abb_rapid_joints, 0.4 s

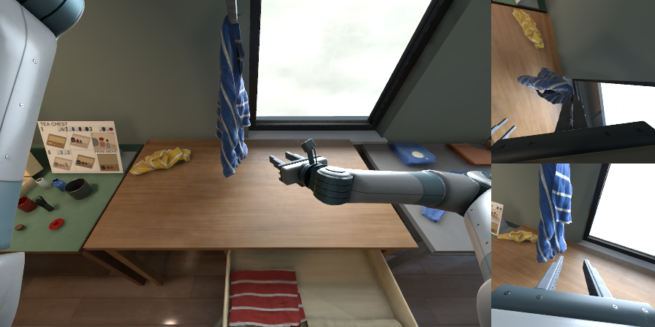R joints 66 47 -84 140 10 -78 77, 607 -122 1134, 84 27 -47, 31 -95 1, 50. L joints 120 9 -86 57 85 -89 -44, 798 35 1510, 57 -2 -82, 82 -4 57, 3. Torso joints 851. Base. Head 0 45. Camera 138 -2 1579, 70 0 -71, 0 -100 0
T_ROB_R: MoveAbsJ [66.1,46.5,-84.3,139.6,9.9,-77.8,77.0], vmax, fine, tool0;
T_ROB_R: g_MoveTo 49.9;
T_ROB_L: MoveAbsJ [120.1,8.6,-85.7,57.0,84.8,-89.5,-43.9], vmax, fine, tool0;
T_ROB_L: g_MoveTo 2.9;
Set_torso [851.4];
Set_base [0.0,0.0,0.0];
Set_head [0.1,45.1];

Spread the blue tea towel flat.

T_ROB_R: MoveAbsJ [60.6,41.7,-85.0,138.6,-4.8,-81.3,79.9], vmax, fine, tool0;
T_ROB_L: MoveAbsJ [119.9,7.0,-85.6,53.4,82.3,-88.0,-31.8], vmax, fine, tool0;
T_ROB_L: g_MoveTo 4.8;
Set_base [0.0,0.1,0.0];
Set_head [0.1,44.9];
